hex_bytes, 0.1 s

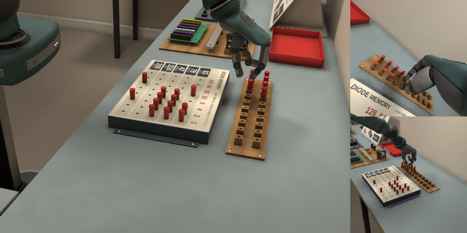R 172 368 825, -1 100 0, 95 1 -32, 5, tips 15 32 124, 16 61 125, 7 43 73. Camera 447, 2 51 86, 100 -4 0

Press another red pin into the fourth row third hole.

81C874866800800800F26800800800800800800800800800
